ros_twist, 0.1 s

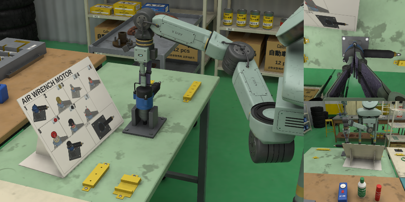R 717 -323 196, 2 3 -100, -4 -100 -3, 3. Base. Camera 225 1184 905, 26 -85 -45, -96 -29 -1

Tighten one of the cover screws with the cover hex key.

twist: {linear: {x: 0.040, y: 0.071, z: 0.001}, angular: {x: 0.01, y: 0.04, z: -2.16}}
gripper: {position: 0.000}
cmd_vel: {linear: {x: 0.000, y: 0.000}, angular: {z: 0.00}}
